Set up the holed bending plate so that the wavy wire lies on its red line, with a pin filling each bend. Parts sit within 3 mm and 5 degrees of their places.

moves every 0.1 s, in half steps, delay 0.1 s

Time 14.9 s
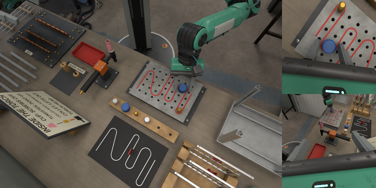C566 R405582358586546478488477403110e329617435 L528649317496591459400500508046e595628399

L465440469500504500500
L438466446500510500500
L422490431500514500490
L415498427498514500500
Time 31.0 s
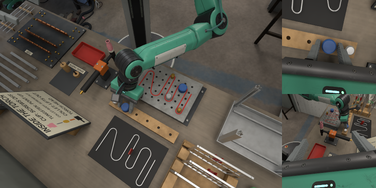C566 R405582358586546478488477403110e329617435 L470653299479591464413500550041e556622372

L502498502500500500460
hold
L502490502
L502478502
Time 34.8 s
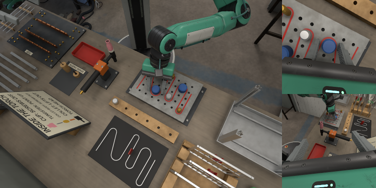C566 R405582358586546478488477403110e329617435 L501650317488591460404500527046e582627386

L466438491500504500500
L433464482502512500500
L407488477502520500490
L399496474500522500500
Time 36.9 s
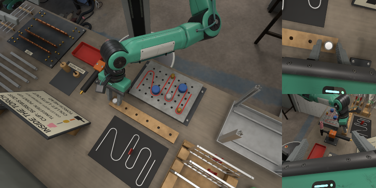C566 R405582358586546478488477403110e329617435 L459650306480592466414500551036e549622371

L500510502
hold
hold
L502498504500502500464
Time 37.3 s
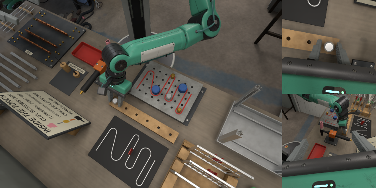C566 R405582358586546478488477403110e329617435 L459653306480592466414500551036e549623371

hold
hold
hold
L502496502
L502486502
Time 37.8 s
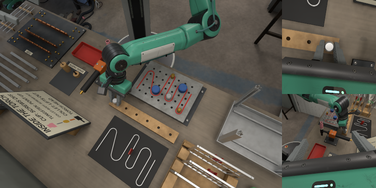C566 R405582358586546478488477403110e329617435 L459653306479592466415500552023e549623371

L502472502
L504454504
L510442508500498502500
L533444527500494500500
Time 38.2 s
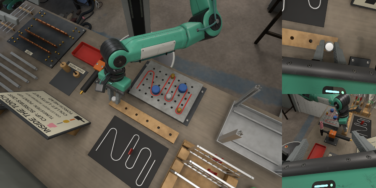C566 R404582358586546478488477403110e329617435 L460645306479592466414500552023e550620369

L556458550500492500500e547510514
L572480564500490500500
L578492569500488500500
L578498569500488500500
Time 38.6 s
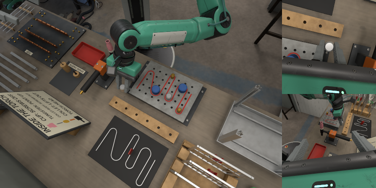C566 R405582358586546478488477403110e329617435 L473639318481592464411500546023e562623374

L578500569500488500500
L578500569502488500500e583494533
L578502567502488498500e583486531
L566514556502490498500
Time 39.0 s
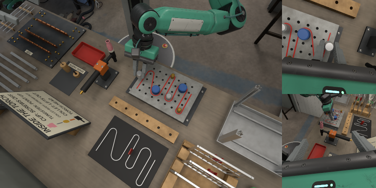C566 R405582358586546478488477403110e329617435 L489639331484592463407500538023e579623381

L548530544502492500500
L527536525
L512532512
L504520504
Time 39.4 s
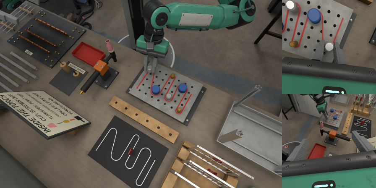C566 R405582358586546478488477403110e329617435 L496646337486592463406499535023e586626388

hold
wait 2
L502500504
L502504504
L502506502
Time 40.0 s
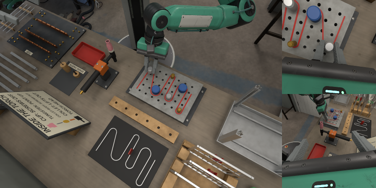C566 R405582358586546478488477403110e329617435 L496647337486592463406499535023e586626389

L502510502
L502512502
L502514502
L502516502
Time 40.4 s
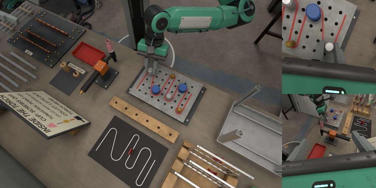C566 R405582358586546478488477403110e329617435 L496650337486592463406499534023e587627390

L502516502
L502508502
hold
hold
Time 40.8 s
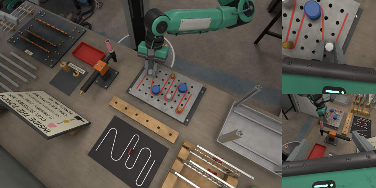C566 R405582358586546478488477403110e329617435 L496652337486592463406500535023e587628391

L502500502500500500513
hold
hold
hold
L502490502
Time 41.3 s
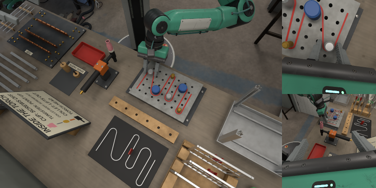C566 R405582358586546478488477403110e329617435 L496652337486592463406500535036e587628391

L502476502
L500454496
L496434486
L491438462498502500500
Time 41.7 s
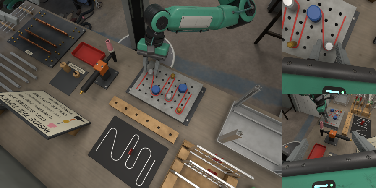C566 R405582358586546478488477403110e329617435 L495644336486592463406500535036e585625387

L483462427498504500500
L479488403498506500494
L474496393498506502500
L476498395498506502500
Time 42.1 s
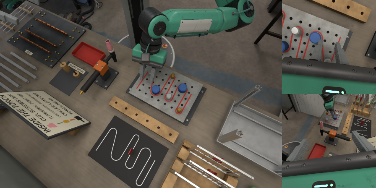C566 R405582358586546478488477403110e329617435 L491639318485592463407500538030e578620378

L476498395498506502500
L476498395496506502500
L476498393496506502500
L476498393496506500500
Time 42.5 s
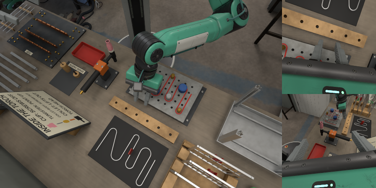C566 R405582358586546478488477403110e329617435 L485639295482591463409499542030e568614370

L476498395496506500500
L474498395496506502500
L476498393496506502500
L478496399496506502500
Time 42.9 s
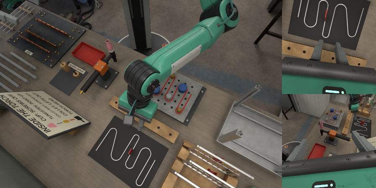C566 R405582358586546478488477403110e329617435 L480639273480591463411499546030e553606362

L481496409496506502500
L486504428496504500500
L490514454
L497518478
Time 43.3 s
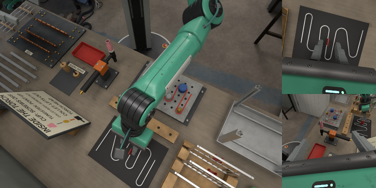C566 R404582358586546478488477403110e329617435 L476641258478590462413499549030e538597358

hold
hold
hold
hold
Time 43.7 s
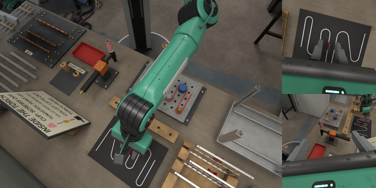C566 R405582358586546478488477403110e329617435 L476642257478590462413500549030e536597358

L502510508
L502524512
L502530510
L502526506
L500522504
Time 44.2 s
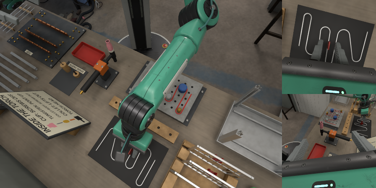C566 R405582358586546478488477403110e329617435 L476647258479590462413500549030e537600359

L500514504
L500506504
hold
hold
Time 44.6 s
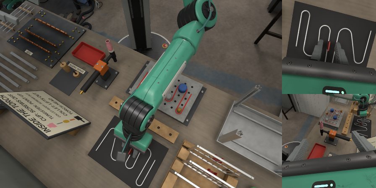C566 R404582358586546478488477403110e329617435 L476650258479590462413500549030e537601359

L502496502500500500470
hold
hold
hold
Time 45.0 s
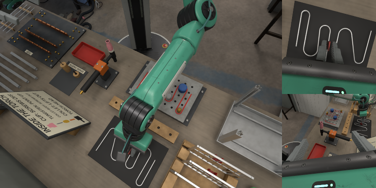C566 R405582358586546478488477403110e329617435 L476650258479590462413500549002e536601359

hold
hold
L502486502
L504472504
L506446510e512492498
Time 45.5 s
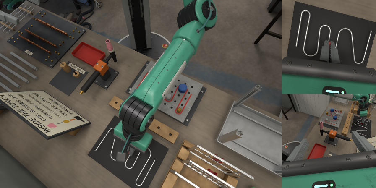C566 R405582358586546478488477403110e329617435 L476648258479590462413500549002e537600359

L513430522
L530436549
L549458574
L559482592
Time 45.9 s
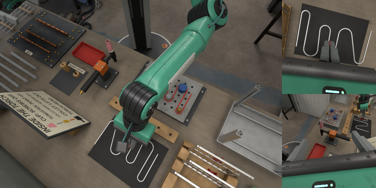C566 R404582358586546478488477403110e329617435 L481636267479590461413500548002e551602360

L561494598
L559500598
L559500598
L559500598e582532551
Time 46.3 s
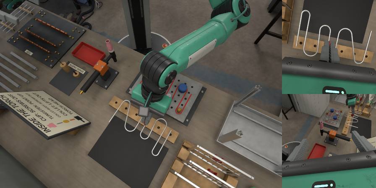C566 R405582358586546478488477403110e329617435 L494635286479590461413500548002e572610369

L562500600
L561500598
L561500596
L557500592
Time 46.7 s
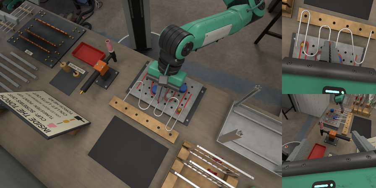C566 R405582358586546478488477403110e329617435 L506635306479590461413500548002e589614381

L551502582
L538510559
L523518535
L511514516
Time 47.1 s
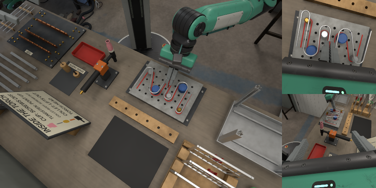C566 R405582358586546478488477403110e329617435 L514637319479590461413500548002e599616391

hold
hold
hold
L500500502
L502506502
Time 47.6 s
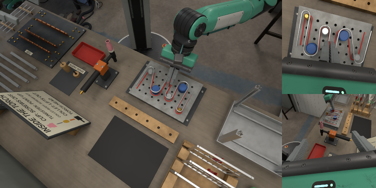C566 R405582358586546478488477403110e329617435 L515638319479590462413500548002e600616391

L502510502
L502512502
L500516502
L500520504
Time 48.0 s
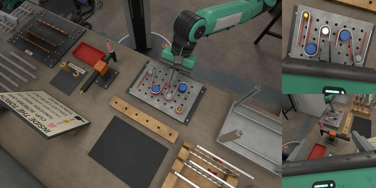C566 R405582358586546478488477403110e329617435 L515641319479590461413500548002e600617392

L502520504
L502516502
L502514502
L500510502
